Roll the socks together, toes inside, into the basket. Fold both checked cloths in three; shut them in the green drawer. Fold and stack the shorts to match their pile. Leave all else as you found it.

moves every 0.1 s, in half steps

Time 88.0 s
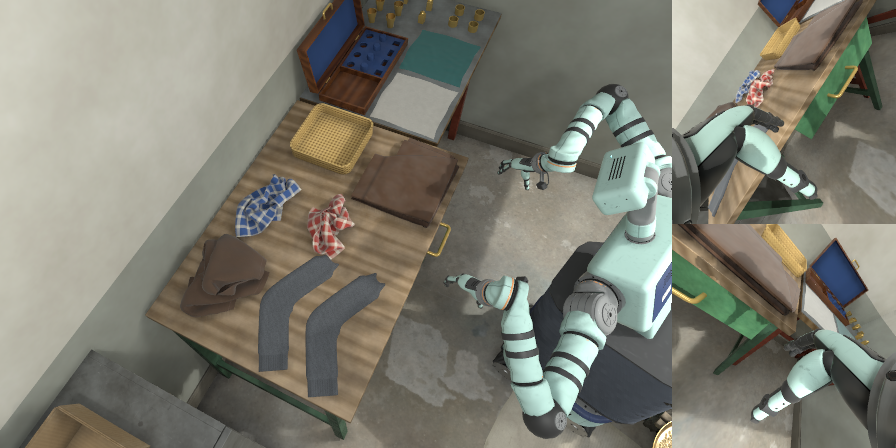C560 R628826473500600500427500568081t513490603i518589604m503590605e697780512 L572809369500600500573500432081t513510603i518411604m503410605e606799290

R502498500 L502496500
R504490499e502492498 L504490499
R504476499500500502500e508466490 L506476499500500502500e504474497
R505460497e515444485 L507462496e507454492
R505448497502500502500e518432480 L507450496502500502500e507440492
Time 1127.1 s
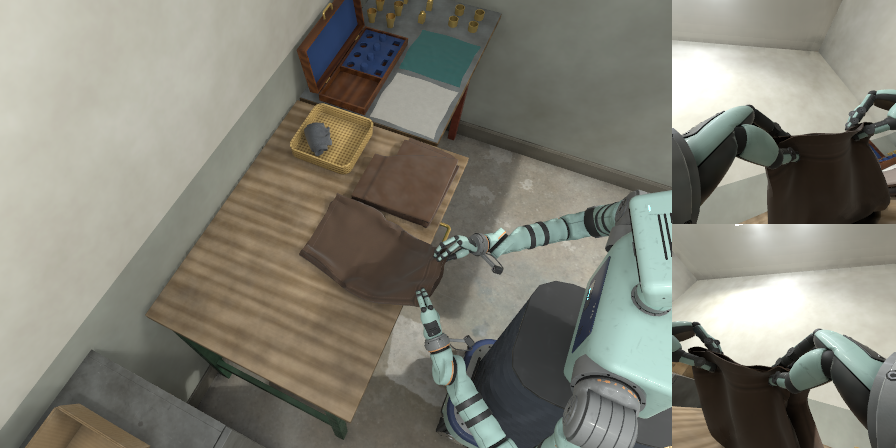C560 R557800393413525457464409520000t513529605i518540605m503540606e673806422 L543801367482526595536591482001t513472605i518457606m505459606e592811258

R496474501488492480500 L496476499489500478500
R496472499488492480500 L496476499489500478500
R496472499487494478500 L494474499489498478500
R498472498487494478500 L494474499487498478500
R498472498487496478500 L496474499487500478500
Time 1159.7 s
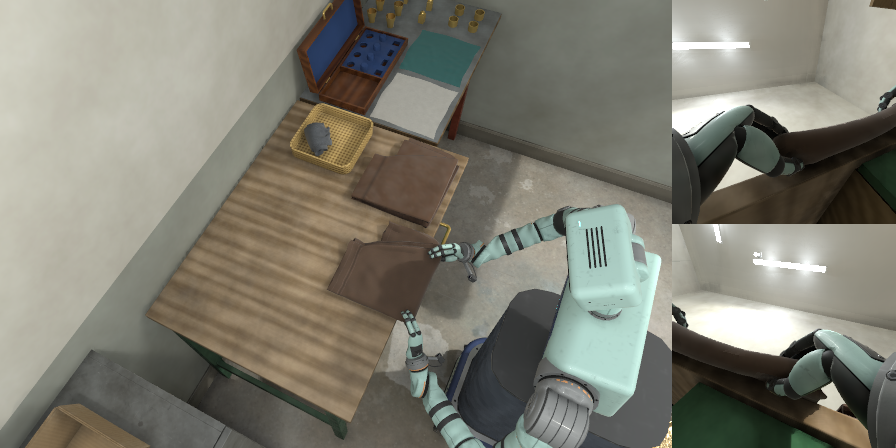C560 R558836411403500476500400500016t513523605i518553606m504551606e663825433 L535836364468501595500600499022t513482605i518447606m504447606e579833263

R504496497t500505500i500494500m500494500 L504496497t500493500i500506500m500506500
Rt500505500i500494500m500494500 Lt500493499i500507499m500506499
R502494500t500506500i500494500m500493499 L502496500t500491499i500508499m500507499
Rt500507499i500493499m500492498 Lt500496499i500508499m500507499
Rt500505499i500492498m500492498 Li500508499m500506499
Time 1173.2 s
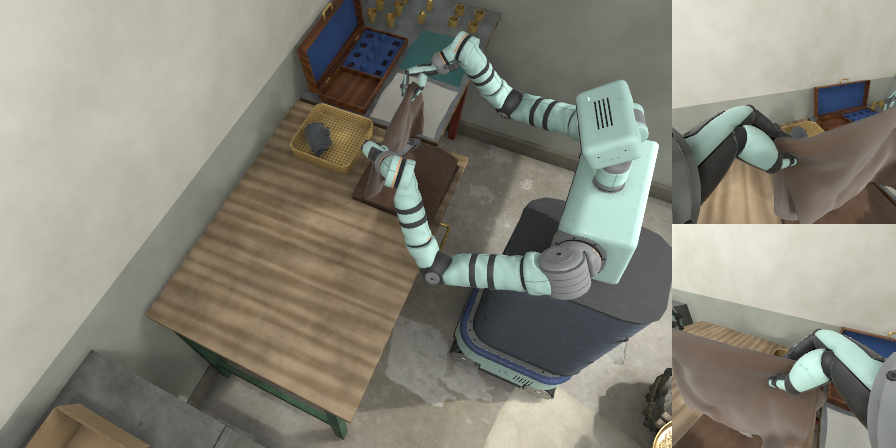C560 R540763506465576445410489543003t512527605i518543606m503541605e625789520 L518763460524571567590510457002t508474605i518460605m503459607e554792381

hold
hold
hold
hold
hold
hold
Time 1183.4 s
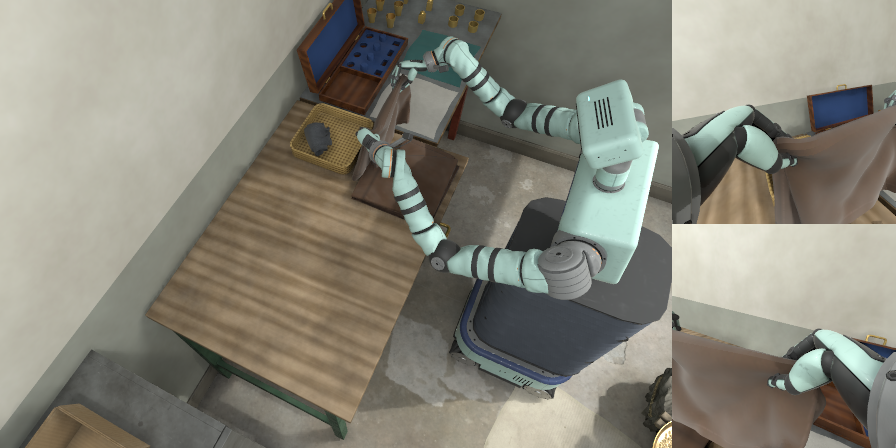C560 R535782533450572453415468542003t513527605i518543606m503541605e631799518 L513781487510567573585532458002t508474604i518460605m503459607e561798392

R518514488504500507500 L518512488503502505500i496522487
R520512490504500507500 L518512488504500507500
R520512490503500505500 L520512488504500507500
R518510490503500505500 L520510488503500505500t509463482m502515491
R518508490503498505500 L518510488503500505500
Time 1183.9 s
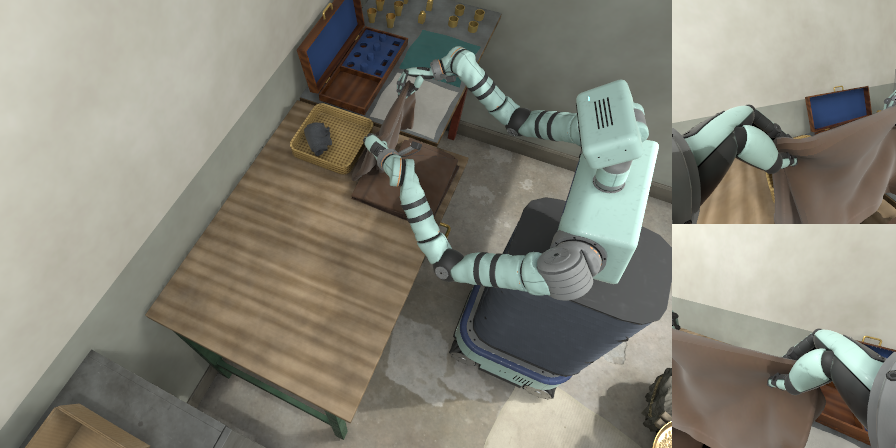C560 R540786531445571456417462541003t513527605i518543606m503541605e637807516 L517786485506566575583538460002t508474604i518460605m503459607e565805389

R514506491501498506500 L514508491503502505500
R511502494501500504500 L509504492e499506486
R507500494 L505500495e494500489
Le497498496
hold
hold
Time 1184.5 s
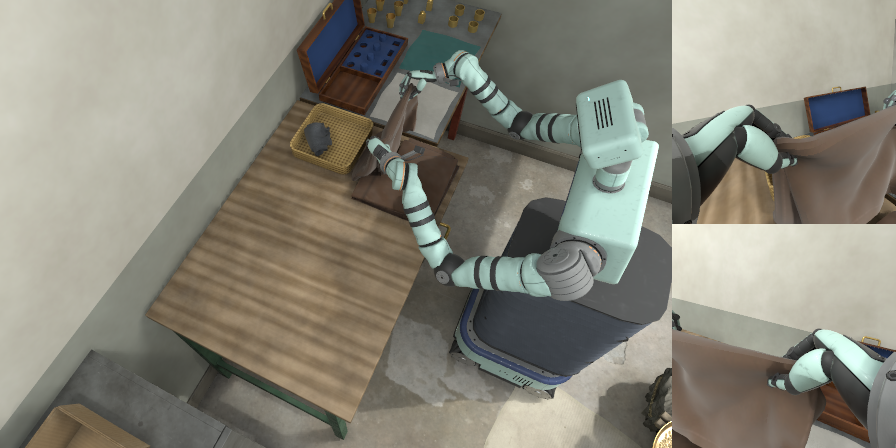C560 R542787530444570456418460541003t513527605i518543606m503541605e639810515 L519787484506565576582540459002t508474604i518460605m503459607e566808386

hold
hold
L503496495
L503494495
hold
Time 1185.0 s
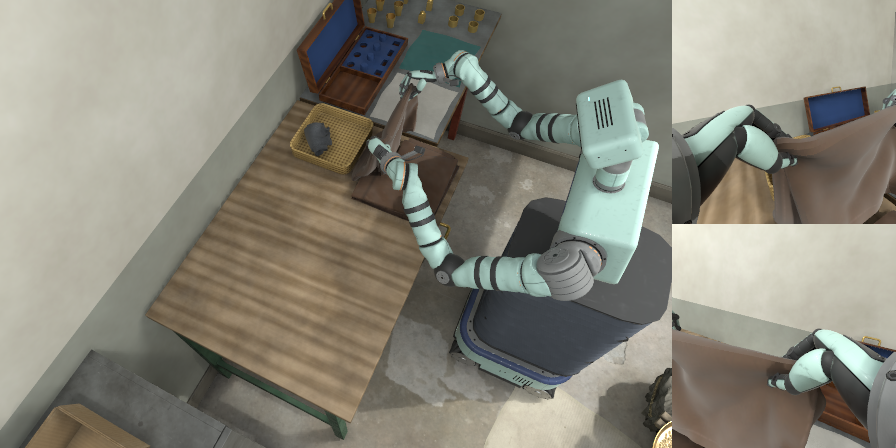C560 R542787530444570456418460541003t513527605i518543606m503541605e639810515 L519787484506565576582540459002t508474604i518460605m503459607e566808386

hold
L501496496
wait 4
R507498496502500502500 L507498494502500502500
R511500494503500504500 L512500491503500504500
R516502490501500504500 L518504488503500504500
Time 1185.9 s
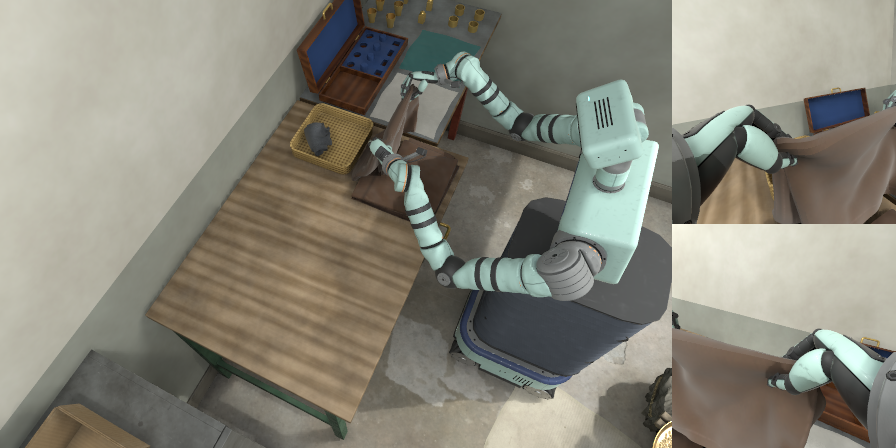C560 R543788530443570457419458540003t513527605i518543606m503541605e640811515 L521788483504564576581542460002t508474604i518460605m503459607e567809385

R522504487501500506500 L520506488503500505500
R524508487503500505500 L522508487503500505500
R524510489503500505500 L524510487503500505500
R524508489503498505500 L525510484504502507500
R524508487504498507500e517522482 L525510484504502507500
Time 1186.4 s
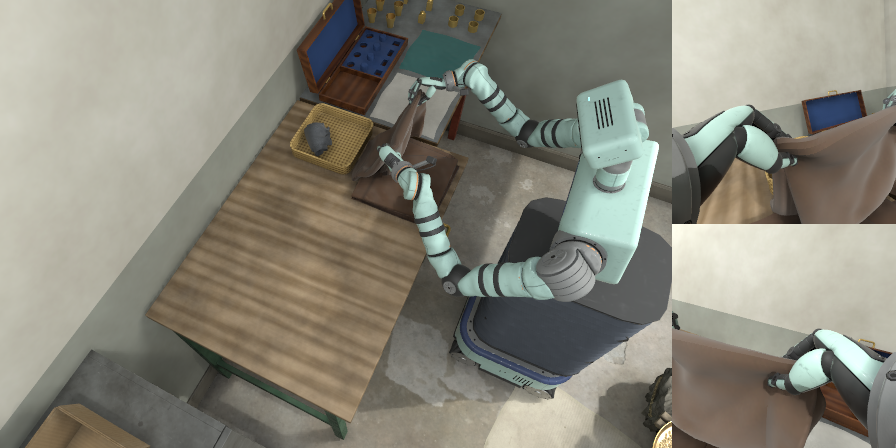C560 R549791527439567459421452539003t513527605i518543606m503541606e647817512 L527791480501562578579548461002t508474604i518460605m503459607e571816382

R524510487504500507500e516524478 L523510485503500505500
R525510484503500505500 L524510487503500505500
R526510486503500505500 L524512487504500507500
R524510489503500505500 L523510485504500507500
R524512487503498505500 L523510485503502505500e507512476
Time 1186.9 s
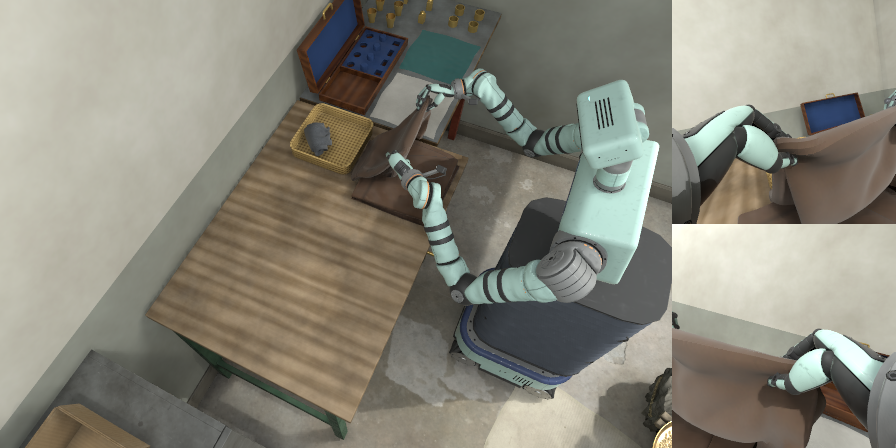C560 R556795524435565461424447538003t513527605i518543606m503541606e653824507 L533795477497560580576554463002t508474604i518460605m503459607e577822378

R524512487504498507500 L524512487503502505500e505510474
R522510487502500508500 L522512487504500507500
R522510487501500506500 L522512487504500507500
R524512487503500505500 L524512487503502505500e511512475
R524512487504500507500 L524512487503502505500e509510476
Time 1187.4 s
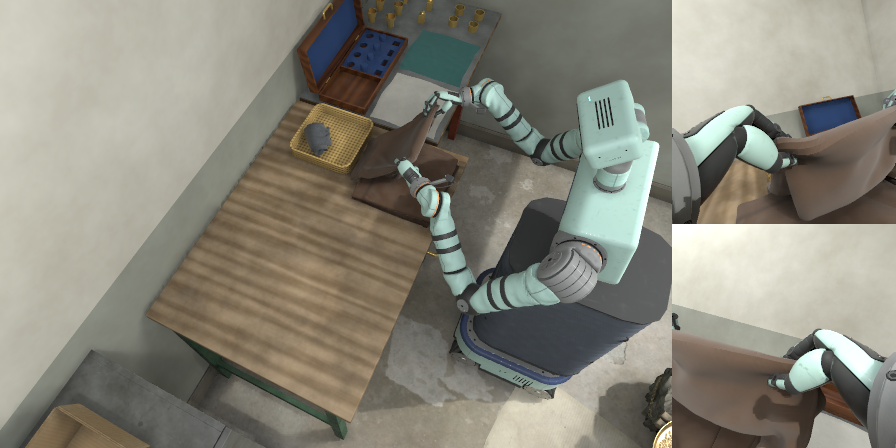C560 R561799520431562463428441536003t513527605i518543606m503542606e660829502 L539799474494557582572559464002t508474604i518460605m503459607e581826372

R524512487503498505500 L523512485503500505500e516512480
R524512489503498505500 L521514485503500505500
R522514489504500507500 L522514487504500507500
R522514487504500507500 L522512487504500507500
R522512489503500505500 L522512487503502505500
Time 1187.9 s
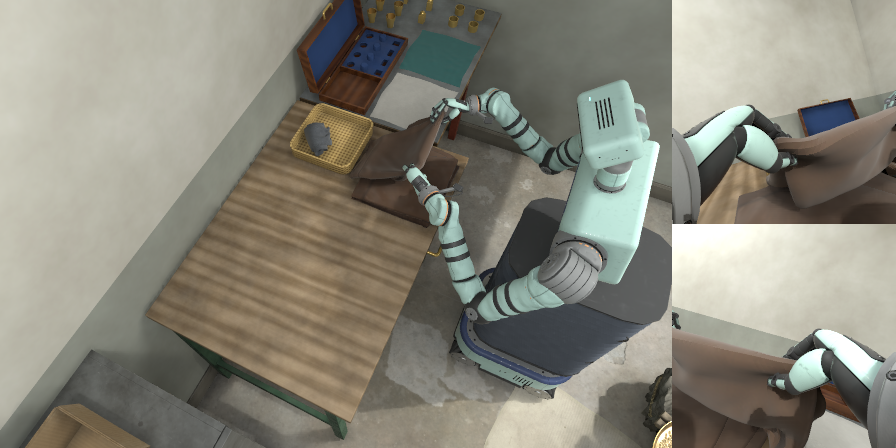C560 R567804518427558464432435534003t513527605i518543606m503542606e667833495 L545804471490555583569564466002t509474604i518460605m503459607e588830367

R520510490503500505500e514510479 L520512490503502505500
R514508491e508508480 L514508491
R511506494500500502500 L511506492503500504500
L507502494
hold
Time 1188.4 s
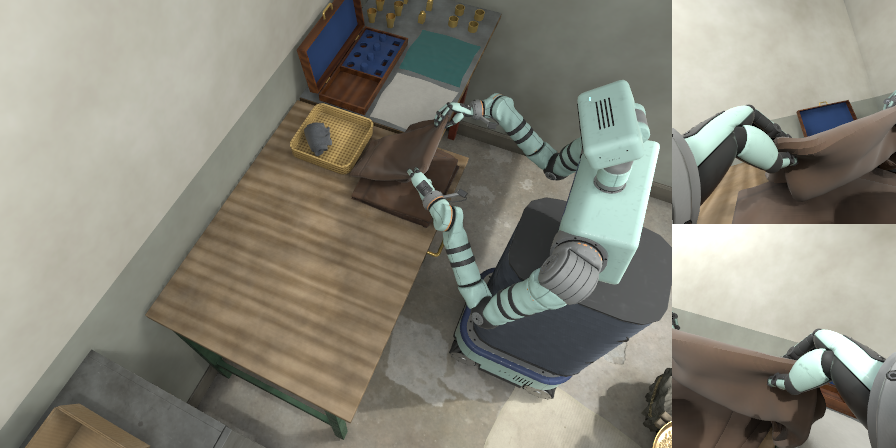C560 R570806516426557465433434534003t513527605i518543606m503542606e670835491 L547806470488553584567567467002t509474604i518460605m503459607e592832364

hold
hold
hold
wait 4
R503496495500500502500 L503498495
R504498491 L502498491
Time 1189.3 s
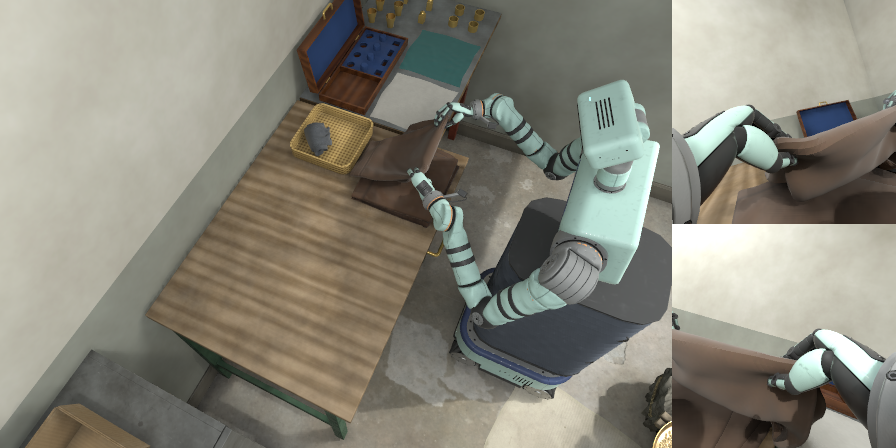C560 R570806516425557465434433534003t513527605i518543606m503542606e670835491 L547806470489553584567567467002t509474604i518460605m503459607e592832364

R504500489 L503500487
R503500487502498502500 L505500485500500502500
R505500485 L505502483
R506502482500500502500e514502497 L505502483502500502500
R505502483e518502500 L505502483503500504500
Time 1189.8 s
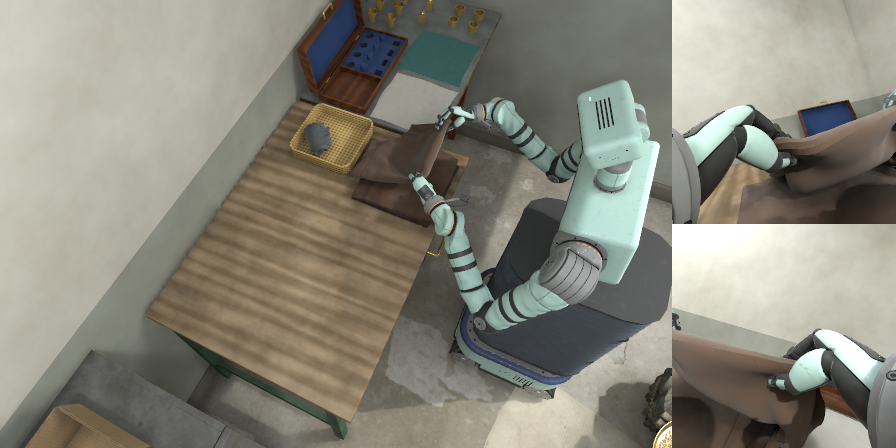C560 R571808513425556465434432533003t513527605i518543606m503542606e673836489 L548807466488552584566568468002t509474604i518460605m503458607e594833360

R505502483500500502500e514500499 L504502481
R505502483503500504500e511502494 L504502481500502502500
R505502483 L505500483
R505502485 L505502483502500502500
R505502485500500502500e512500499 L505502483
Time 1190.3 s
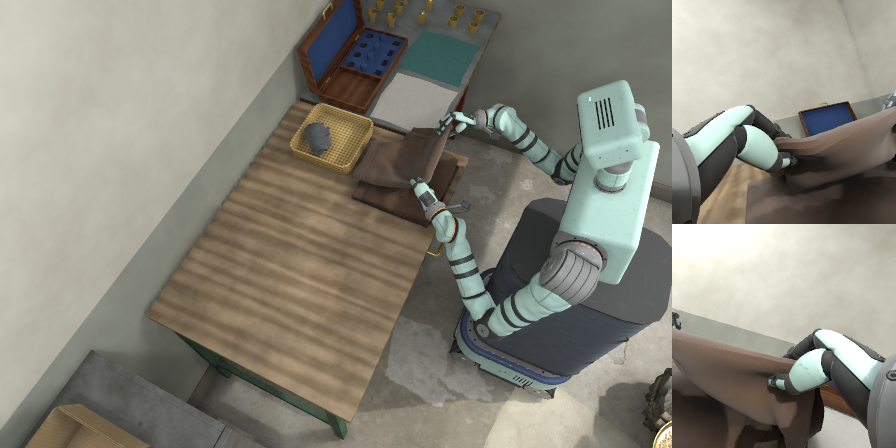C560 R572809508424555466435431532003t513527605i518543606m503542606e676837486 L549809462487551585565569468002t509474604i518460605m503458607e595834355

R505502485e517498505 L505502483500500502500
R505500485500500502500e513498503 L505500485501500504500
R504500489e508500500 L503500487
R502500491500498502500e502500498 L502500489i496523486
hold
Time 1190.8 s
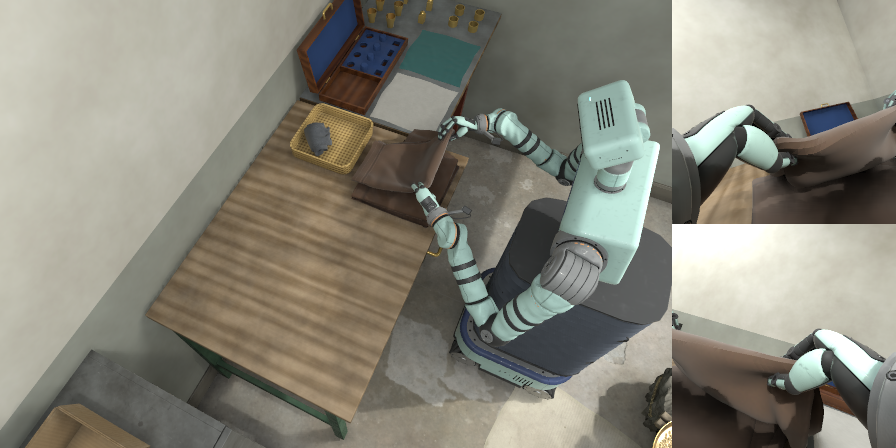C560 R572810505423554466437430532003t513527605i518543606m503542606e679836486 L550810459486550585564571469002t509474604i518460605m503458607e597834352

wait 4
R504496497
hold
hold
R502496500
hold
hold
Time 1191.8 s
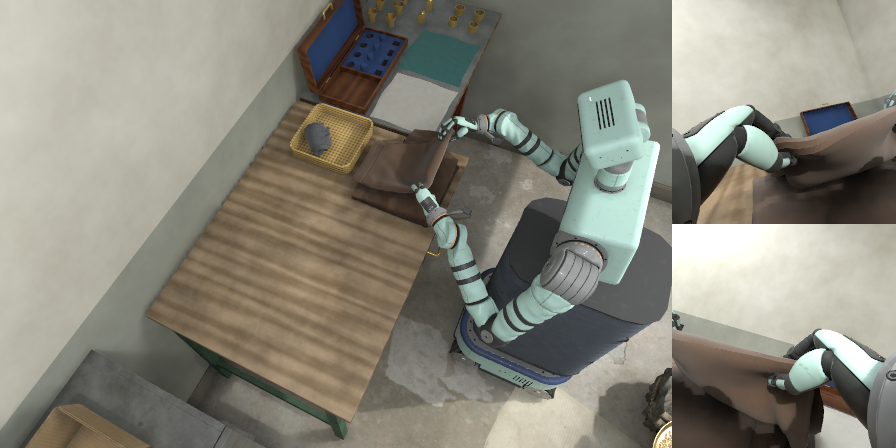C560 R573810505423554466437429531003t513527605i518543606m503542606e680836486 L550810459486550585564571469002t509474604i518460605m503458607e597834352

R503498495 L503498493
R502498491 L502498489
R504500489502500502500 L503500487500500502500
R503502487 L503502485501500504500
R503502483501500504500 L505502483
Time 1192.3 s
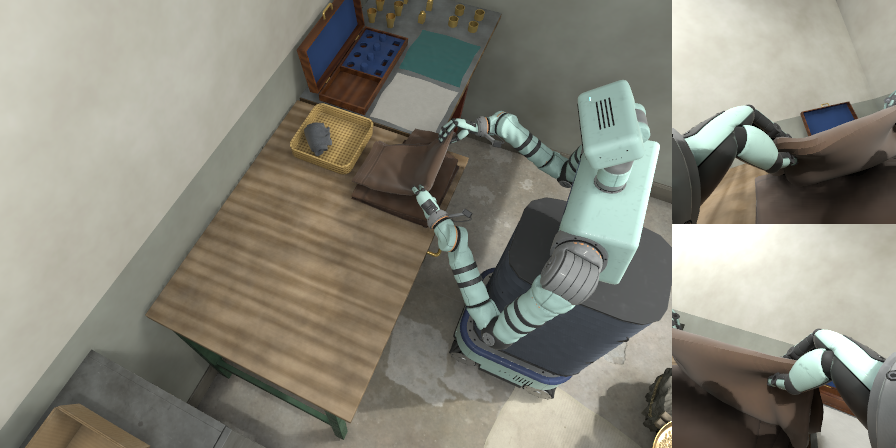C560 R573811503423554467437429531003t513527605i518543606m503542606e680837484 L550811457485550585563571469002t509474604i518460605m503458607e598834349

R504502481e511502496 L504504481502502502500
R505504483500500502500e515498505 L502504481503502504500
R503504483501500504500e515498503 L502502481
R503504483 L505502483502500502500
R505504483502500502500 L504504481503500504500
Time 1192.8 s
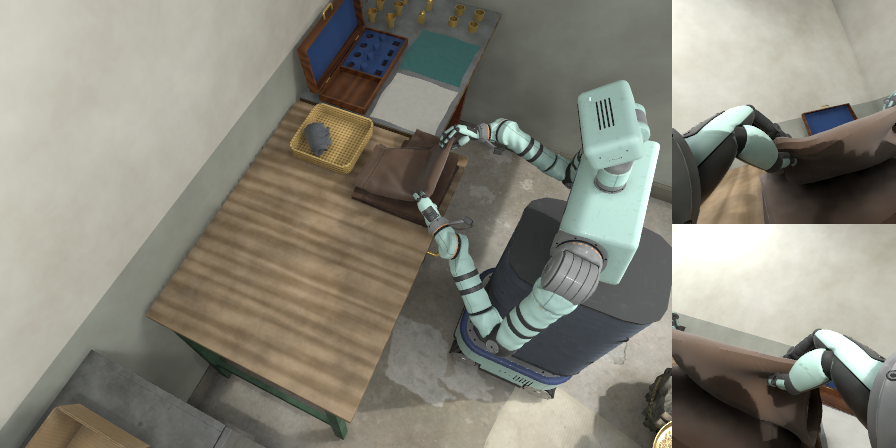C560 R573813499421552467439427531003t513527605i518543606m503542606e684837483 L551813452485548586561573470002t509474604i518460605m503458607e599833344

R505502483502500502500 L504504481
R503502483501500504500e513498501 L502504481500500502500
R503504485e514496509 L503504483500500502500
R503502485500500502500e511498506 L503502485501500504500
R503500487e507500503 L501500487
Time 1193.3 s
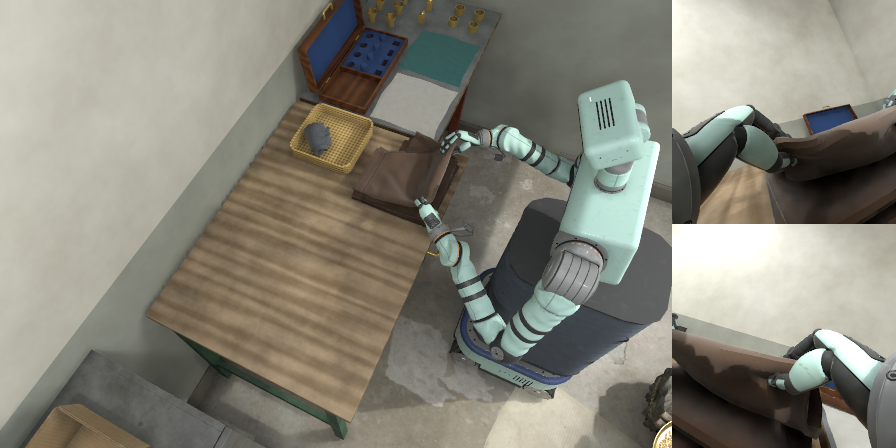C560 R574815494420551468441425530003t513527605i518543606m503542606e687837482 L551814448484547587559575470002t509474604i518460605m503458607e602833339

R504500491502500502500e504500499 L502500489
Re502500500
R502498498
hold
hold
R502498498500498502500 L503500495502500502500
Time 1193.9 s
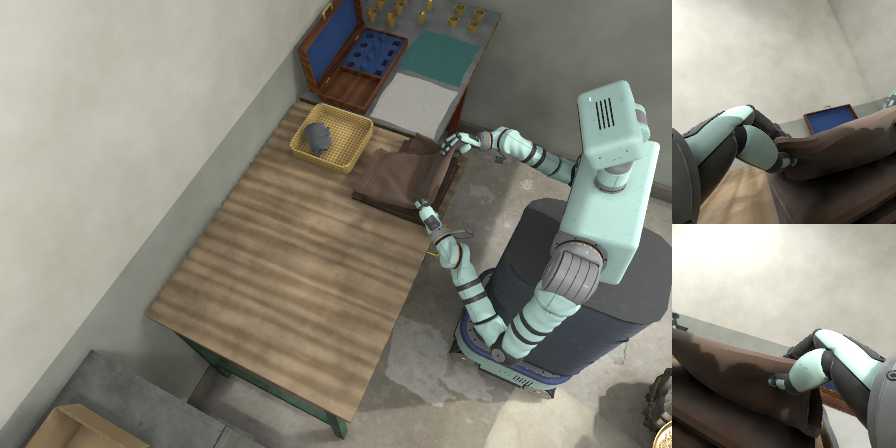C560 R574815493420551468441425529003t513527605i518543606m503542606e688837482 L551815447483547587559575470002t509474604i518460605m503458607e602833338

R503502495 L505502493503500504500
R507506494501500504500 L505506493501500504500
R507508494501500506500 L507508492501500504500
R507510494503500505500 L507510492503500505500
R507512494503500505500 L507512492503500505500
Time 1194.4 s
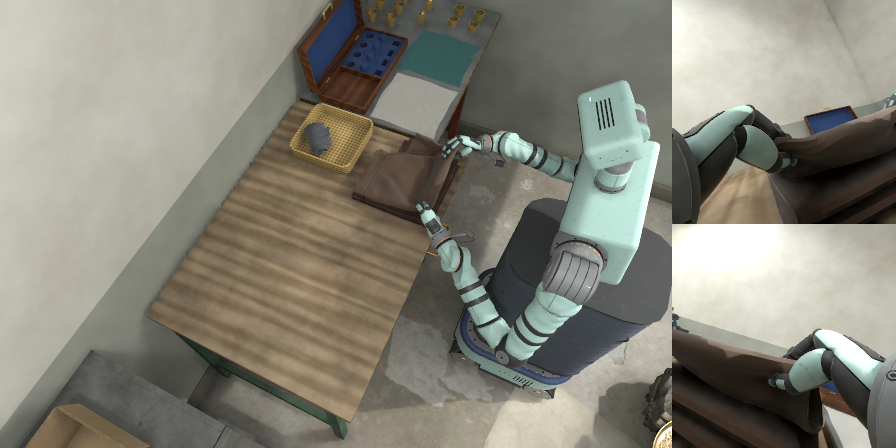C560 R575818492418548469444422528003t513527605i518543606m503542606e691836483 L552818445482545588556578472002t509474605i518460605m503458607e605833337

R507512494503500505500e513496505 L507512494503500505500
R507512494503500505500 L507512494503500505500
R507512496503500505500 L507512494501500506500
R507512496503500505500 L509512496503502505500
R505512497503500505500 L507512496504502507500
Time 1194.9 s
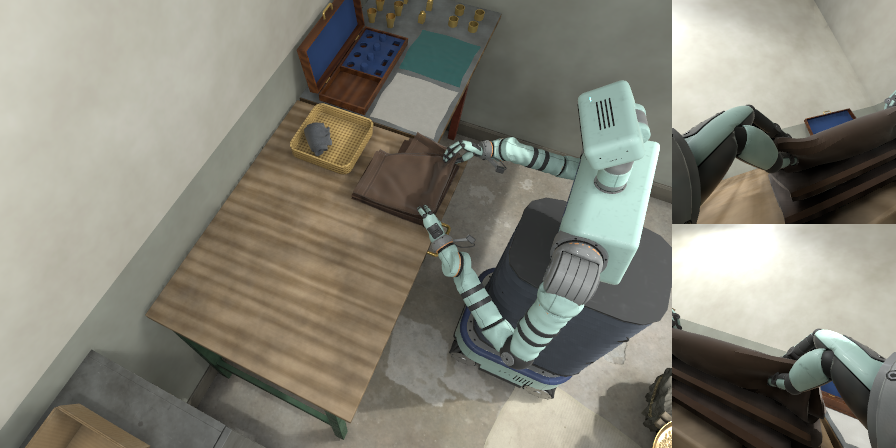C560 R577822491416545470448419526003t513527605i518543606m503542606e696835485 L554822445480541589552581474002t509474604i518460605m503458607e608834336

R504510499501500506500e503500493 L505510497503500505500
R504508499501500506500e499504484 L505508497501500504500
R504506499e495506478 L504506497501500504500
R502502500502500502500e497504486
Re497502496
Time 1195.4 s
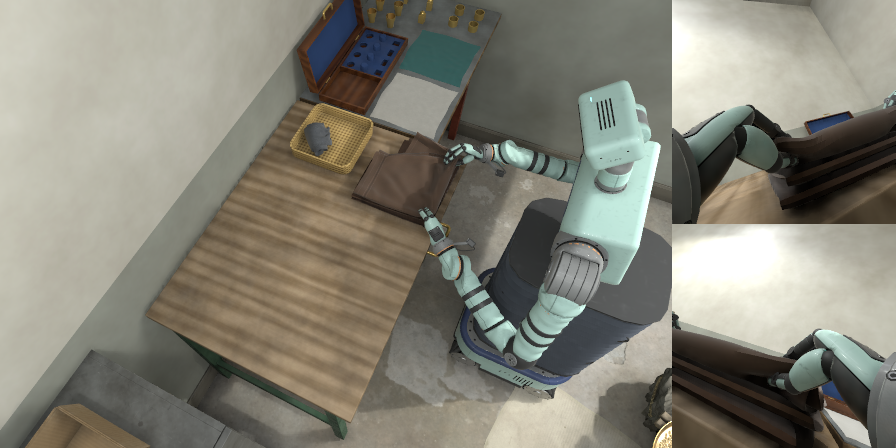C560 R577824491414542471451416524003t513527605i518543606m503542606e696835482 L555824444478539590549584476002t509474605i518459605m503458607e610834336

hold
hold
R498490502t504536482 L500490500t508465483i496523486m502515491
R496484503t502525489i499487493m501496496 L498484500t506475490i498512493m501506495
R496486501t500502498i500509501m500513500 L496486501t504498499i500489502m500485501
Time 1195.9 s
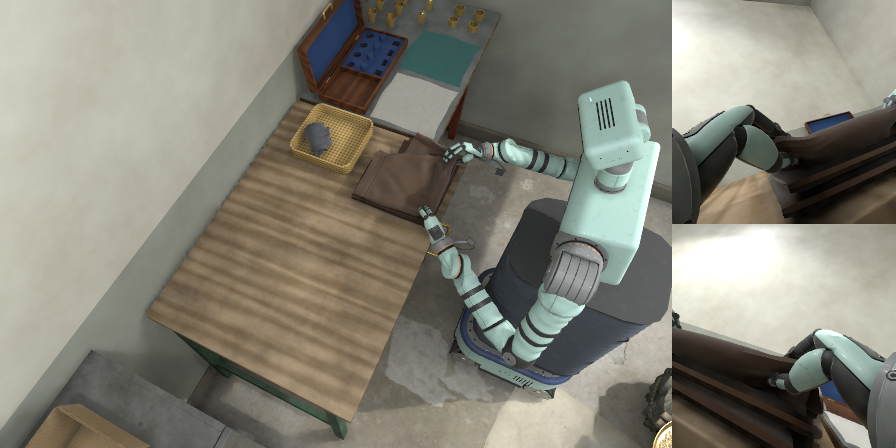C560 R577823491414542471451416524004t513528605i515545606m504543606e696835484 L554822445478539589549584476003t509473604i518458605m503457607e609834337

R498488500t499485500i501522500m500524500 L498488500t504514500i500474501m500476499
R500490500t499481500m500521500 L498490500t503518500i499476499m501480498
R498490500t499480499i502518498m500515499 L498492500t502518500i499481498m501487498
R498492500t500486498i501508499m500506499 L500492500t501508500i499493499m501493499
R498492500t500494499i500503500 L500492500t500501500i500499500m500497500
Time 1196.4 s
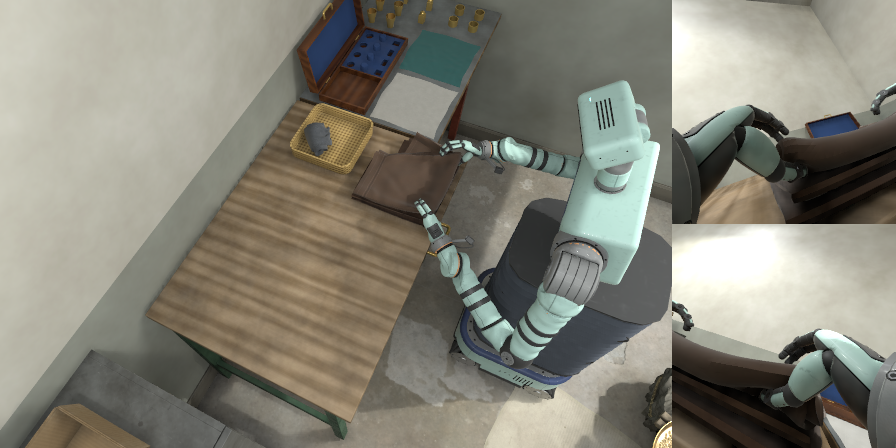C560 R576821492414542471451416524049t513507604i518569605m503567605e695834486 L553821445478539589549584476047t513491604i517431605m504433605e608834337

R498492500t500502500i500499500 L498492500
R500492500t500505501 L498492500
R500492500 L498492500
R498492500 L498492500
R498492500 L500492500
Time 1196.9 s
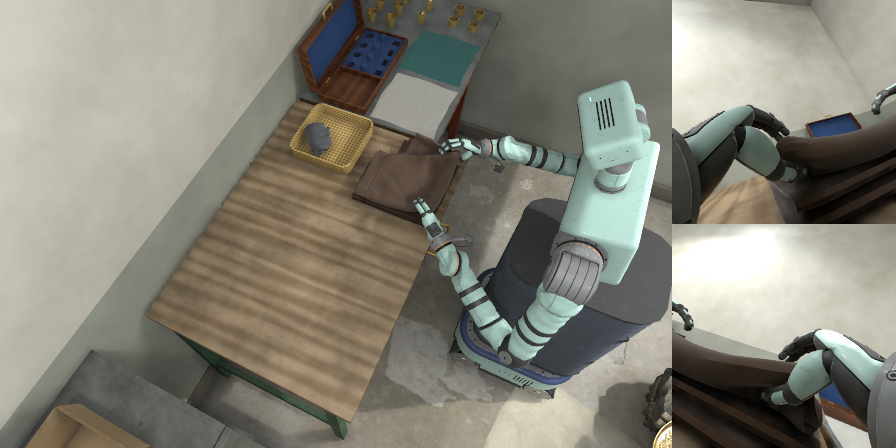C560 R575820492414542471451416524045t513510604i518567605m503568605e694834489 L552819445478539590549584476045t513490604i518432605m503432605e607834337

Rt500501500 L500494500
hold
hold
Rt500501500
R500496500
Rt499501500
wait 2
Rt500501500
hold
L502498500
Rt500501500
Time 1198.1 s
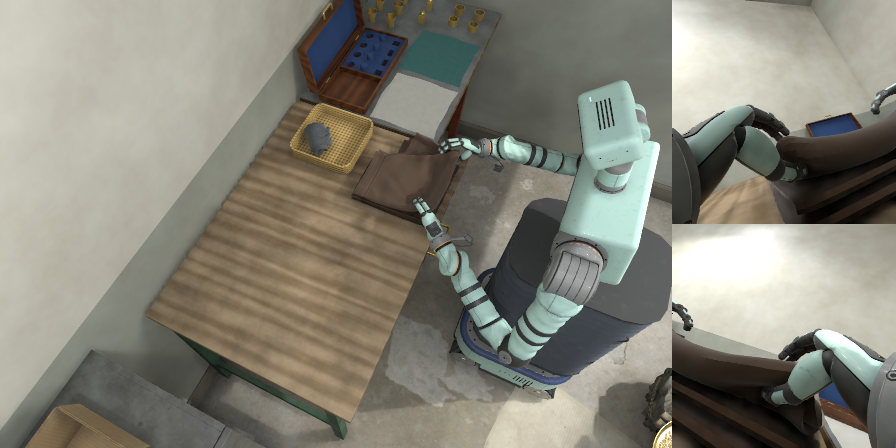C560 R575819492414542471451416524044t513511604i518567605m503568605e694834489 L552819446478539589549584476045t513490604i518432605m503432605e607834337

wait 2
R506496499 L501496496
R510496500 L502496491
R515496501 L505498487
R516498501 L507498484
R518498500 L506496482
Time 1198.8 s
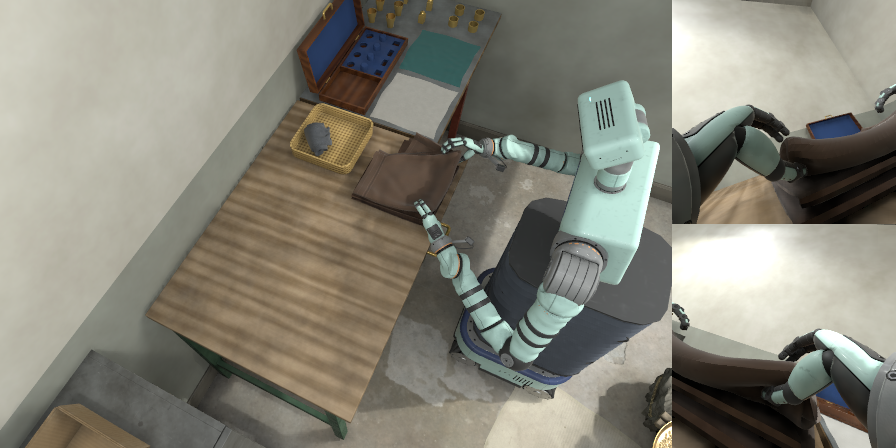C560 R578819493414542471451416524044t513511605i518567605m503568605e697833488 L553819443478539589549584476045t513490604i518432605m503432605e608833335

R519496502 L506496480
R521496502t501500500 L506498480
R521498502t500499500 L506498480
R521498502 L508496480
R521496502 L508496482
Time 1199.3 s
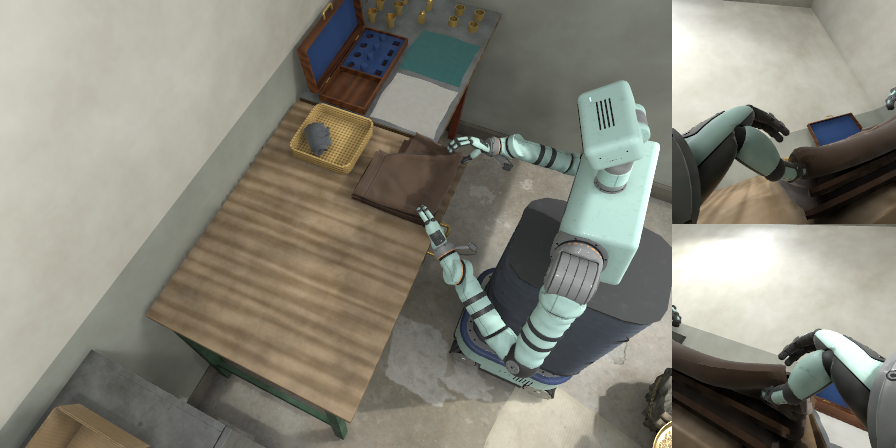C560 R583819493414542471451416524044t513511605i518567605m503568605e701833486 L554819438478539589549584476045t513490604i518432605m503432605e610832330

R518496500 L508498482
R518498500 L508498482
R521498502t500501500 L508496482
R521496502 L508496480
R520496500 L508498480
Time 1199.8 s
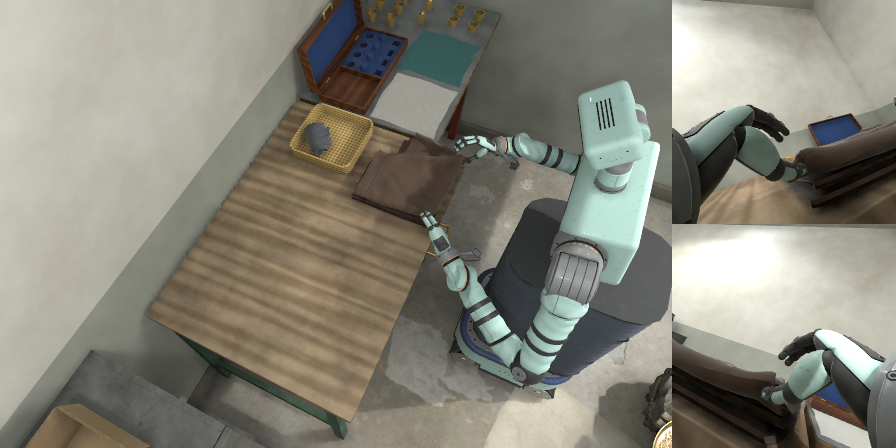C560 R588819494414542471451416524044t513511605i518567605m503568605e706832483 L556819433478539589549584476045t513490605i518432605m503433605e612830325

R520498500 L508498482
R521498502 L508498482
R520498500 L510498481
R518498500 L511498483
R516496501 L509498484
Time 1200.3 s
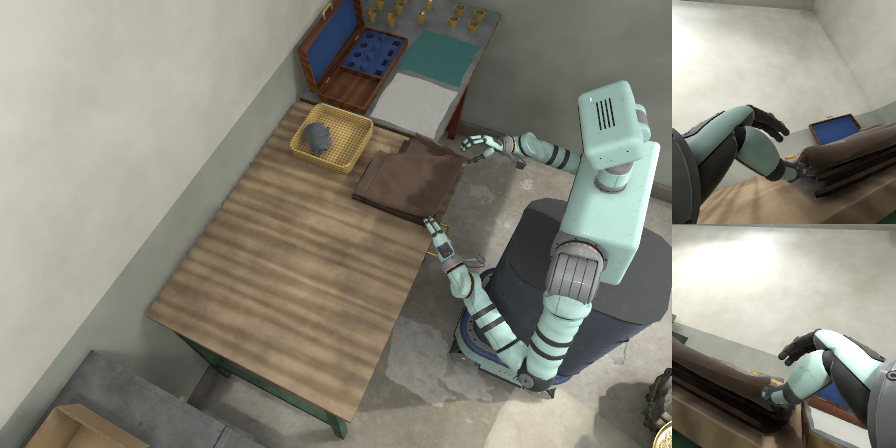C560 R593819494414542471451416524044t513511605i518567605m503568605e710831480 L559819428478539589549584476045t513490605i518432605m503433605e615828320

R515498501 L505496487
R512498499 L504496491
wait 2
L502498500
hold
R502496500 L502496500
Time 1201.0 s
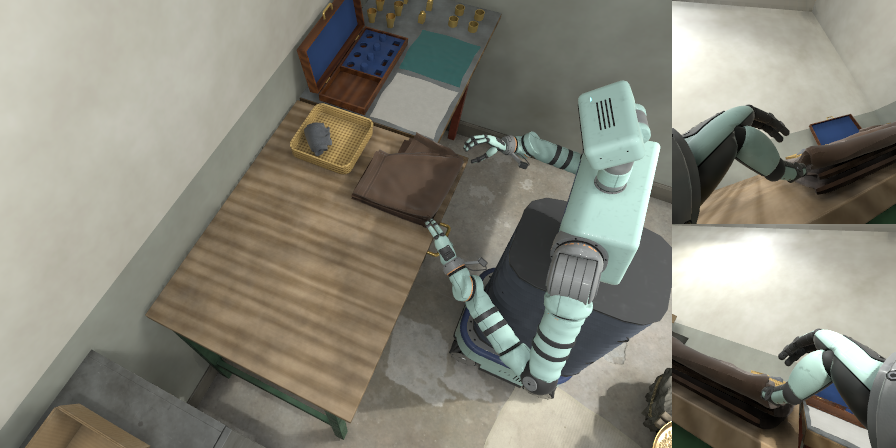C560 R596819494414542471451416524044t513511605i518567605m503568605e712830478 L559819426478539589549584476045t513490605i518432605m503433605e617827319

R501490506497498496500 L498488498497500496500
R501482512492496493500 L495480497496500491500
R499474516490496492500 L492470500493500485500
R498468521489496488500e516448607 L488462501490500482500
R495464526487494486500e515422630 L487458499489500478500
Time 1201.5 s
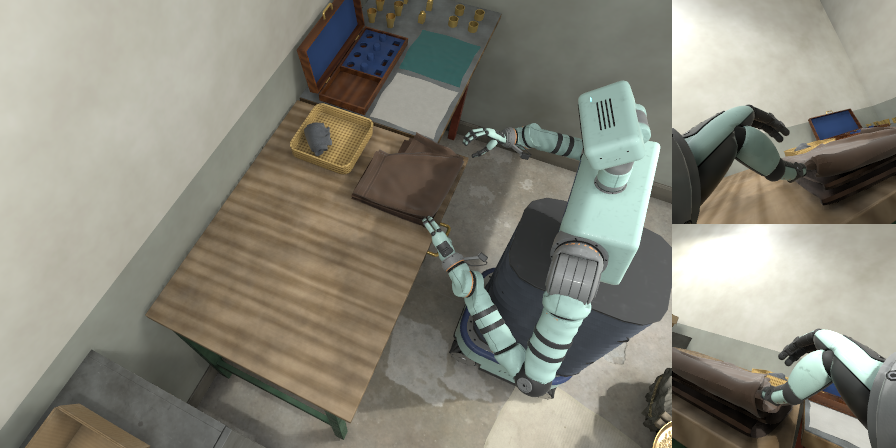C560 R595814498418546465444422528044t513511605i518567605m503568605e715823496 L557813426483546587558577471045t513490605i518432605m503433605e611825317

R496462528485494487500e506402634 L487458497489500476500
R494464528485494485500e495388624 L485458497487500476500
R491468524485492485500e484392599 L485460499487500476500
R488472523485494485500 L486462501489498476500
R488478521487494486500 L488468501489498478500
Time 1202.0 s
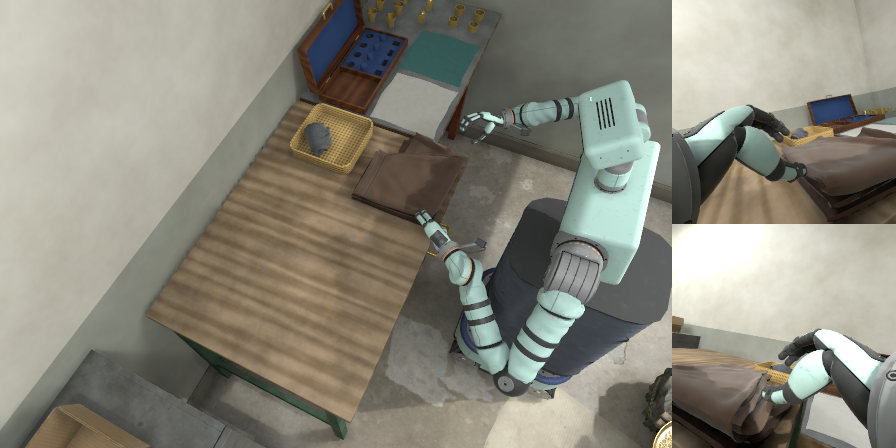C560 R593806505428551453432436535044t513511605i518567605m503568605e712795526 L553804426495558581574557464044t513489605i518432605m503433605e595819317

R486482519494490489500e479490517 L490472500488500480500
R485488517500488492500e478524501 L490476502490500480500
R483494516509484496500e472542492 L489478504492500481500
R481494516516482499500e464542493 L489480504493500485500
R481492514519480502500e459532498 L491480504493500487500
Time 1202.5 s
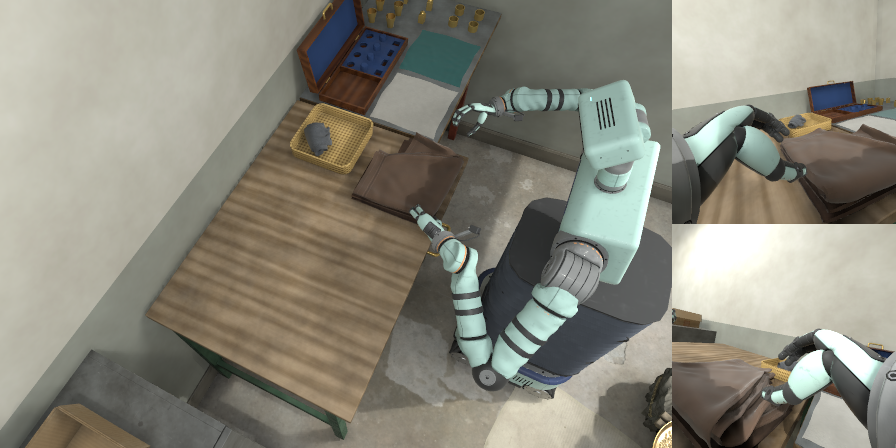C560 R588804510438557446424440523044t513511605i518567605m503568605e705800527 L550798427506565576583539459044t513489605i518432605m503433605e582811318

R481494514519480502500e457520507 L491482504493500485500
R479494515518480500500 L491482504491500486500
R477494515518480500500 L491482504491500486500
R477492515519480502500 L491482504493500485500
R477494515519482502500 L491482504493500485500
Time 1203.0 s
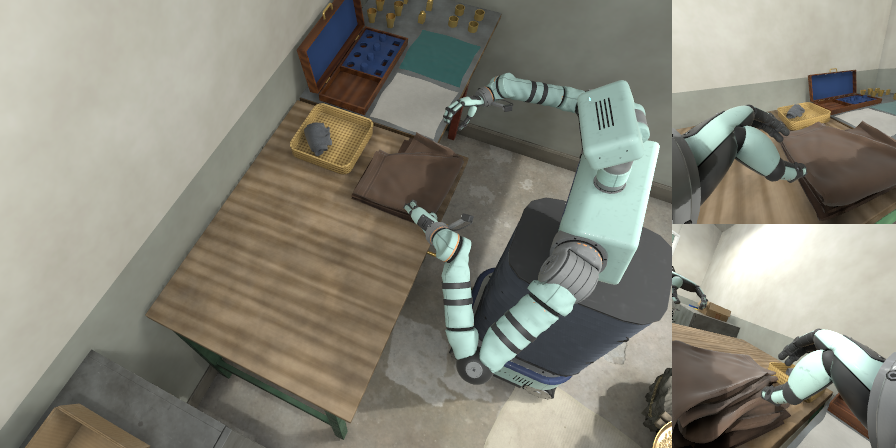C560 R582803514447565445423437499044t513511605i518567605m503568605e692803530 L548794428515569571587525457044t513489605i518432605m503433605e571802321

R475494516519482502500 L491484504493500487500
R473494516518480500500 L491484504493500487500
R473494516518480500500 L491486504493500485500
R471494516519482502500 L490486502493500485500
R471494516519482502500 L492486502493500485500
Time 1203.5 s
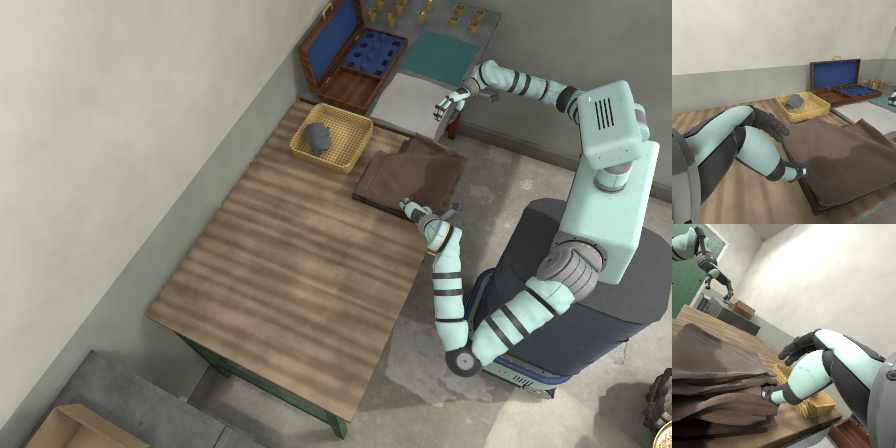C560 R574803519457574449427438471044t513511605i518567605m503568605e677801533 L545791429526571566589508456044t513489605i518432605m503433605e564793323

R471494516520480500500 L492488502493500485500
R469494517520480500500 L493490504493500485500
R468494515518482500500 L491490504493500485500
R466496515519482502500 L491490504493500487500
R467496517519480502500 L493492504493500487500
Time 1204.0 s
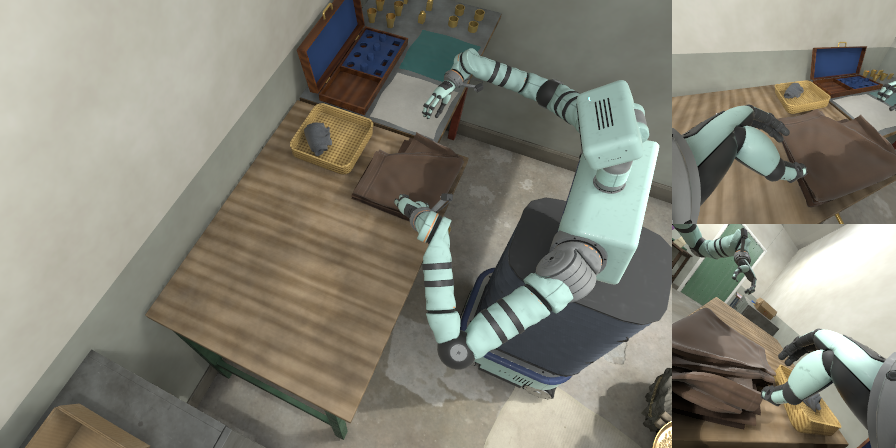C560 R565803525466583455436445447044t513511605i518567605m503568605e660795535 L542789431536571561589492456044t513489605i518432605m503433605e559786326

R468494515518482500500 L495494503493500487500
R470494512516484501500 L494496501493500487500
R476496511515488501500 L494494501496500489500
R483496508510492500500 L498496500496500493500
R493494504506496501500 L500496500
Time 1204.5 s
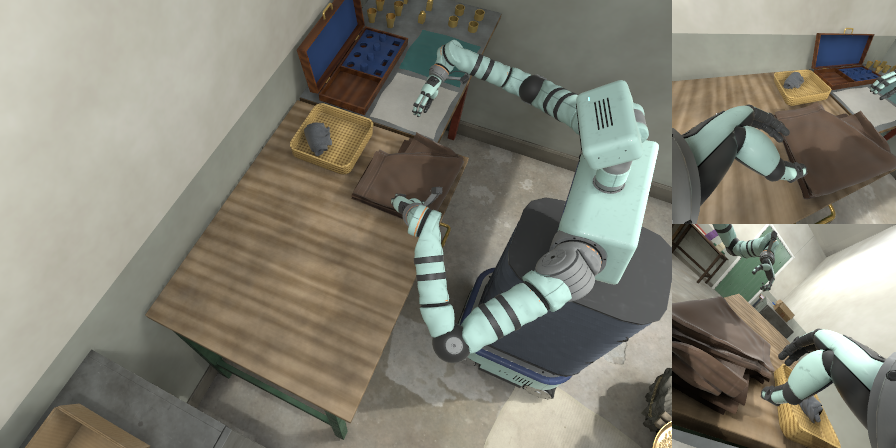C560 R557803529471588462445452431044t513511605i518567605m503568605e645788533 L541788431544569557588479457044t513489605i518432605m503433605e556782329

R500496498
hold
hold
R503496495500506498500t500497500i500503500m500503500
R502496491501512496500t500491500i500509500m500508500
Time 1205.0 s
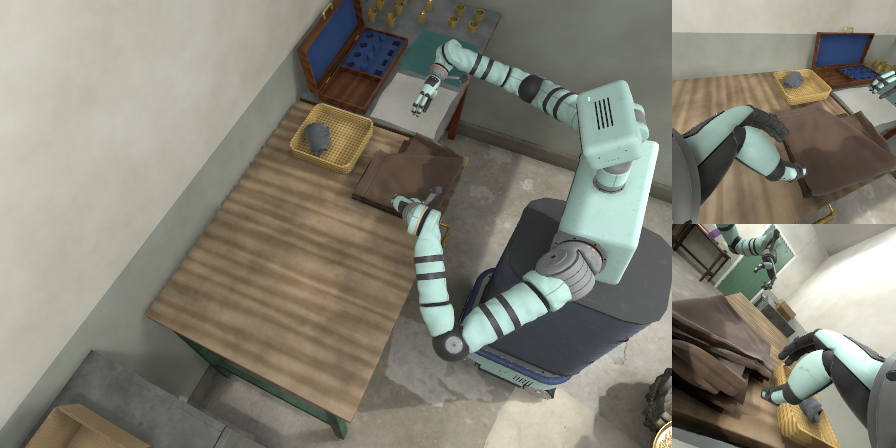C560 R557803528471588464444453432045t513511605i518568605m503568605e646788534 L541788431544569557588479457044t513489605i518432605m503433605e556782329

R503498487503516493500t500489500i500511500m500510500
R505498483503520493500
R505498483504524491500
R505498483504526489500
R504498481504526491500
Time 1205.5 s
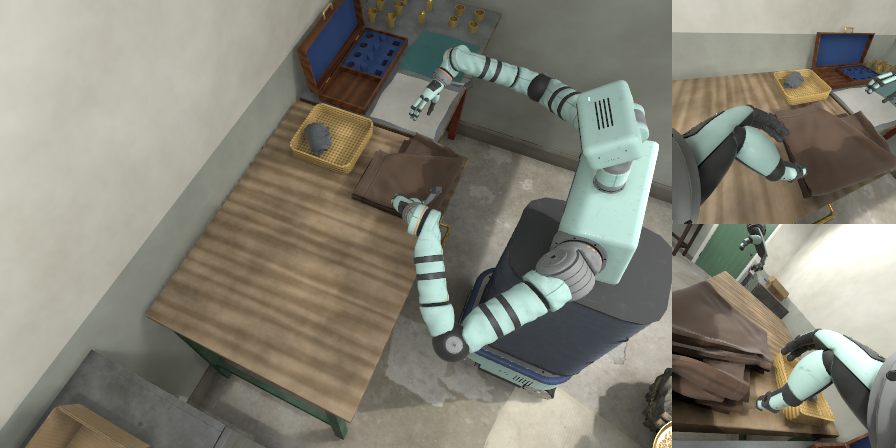C560 R557803525472592473427461443066t513500605i518579605m503578605e654789536 L541788431544569557588479457044t513489605i518432605m503433605e556782329

R504500481504524491500
R504500481504524491500
R505500483504526491500
R505502483504526491500
R505502483502526489500
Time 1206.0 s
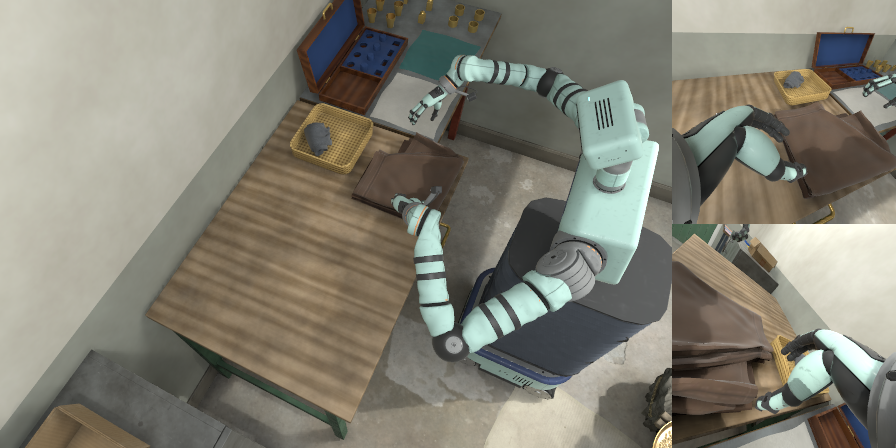C560 R558805520475595484412471462066t513500605i518579605m503578605e659786538 L541788431544569557588479457044t513489605i518432605m503433605e556782329

R505502483502526489500
R505502483504526491500
R505502485506524491500
R505504485504524489500
R503504485504526489500
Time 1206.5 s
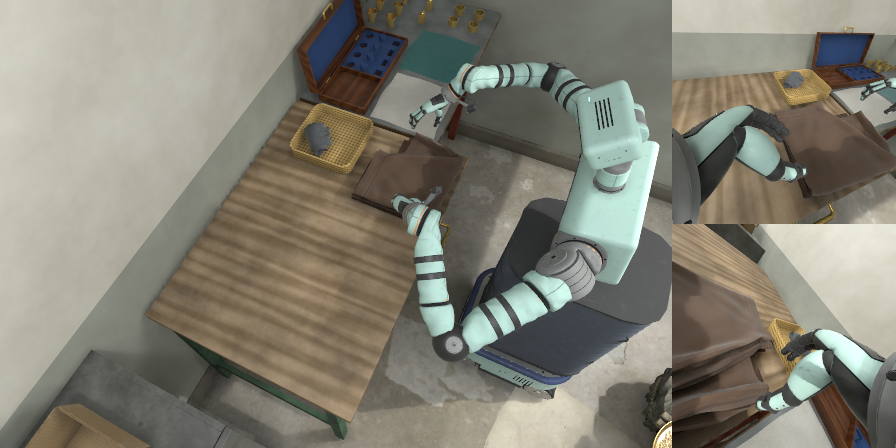C560 R559806516482598492403481484066t513500605i518579605m503578605e660781540 L541788431544569557588479457044t513489605i518432605m503433605e556782329

R503504485504526491500
R505506487504526491500
R505506487504526491500
R505504487502526491500
R506506489502528491500
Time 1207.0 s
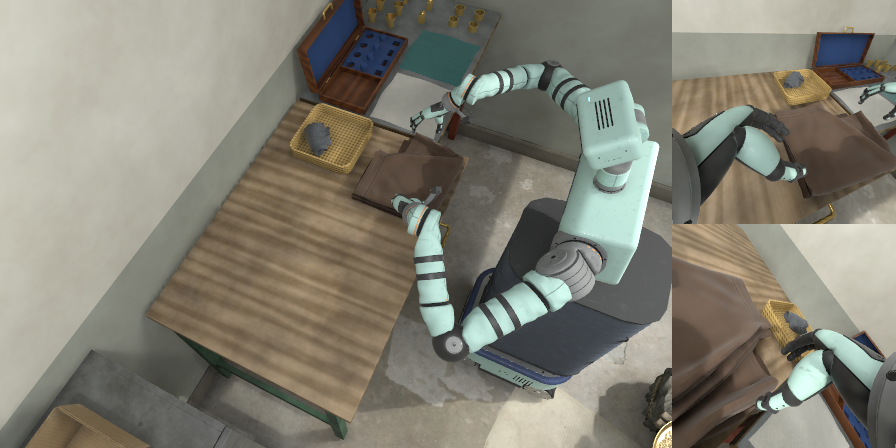C560 R560809513490599500401490509066t513500605i518579605m503578605e655780539 L541788431544569557588479457044t513489605i518432605m503433605e556782329

R505510487500528492500
R504512489499526494500
R506514491499526494500
R506516489499528494500
R506518491499526494500
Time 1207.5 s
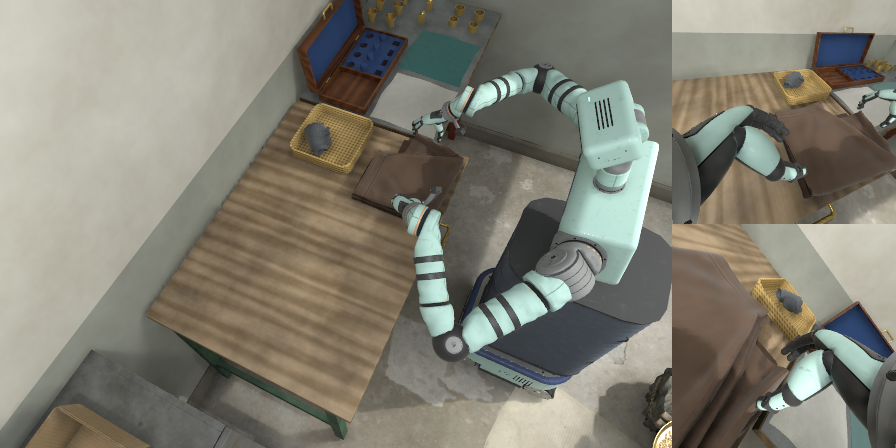C560 R561813510496600501406496535066t513500605i518579605m503578605e650781538 L541788431544569557588479457044t513489605i518432605m503433605e556782329

R505518493499522494500
R505514493499518496500
R505506495500514498500
R504502497
hold
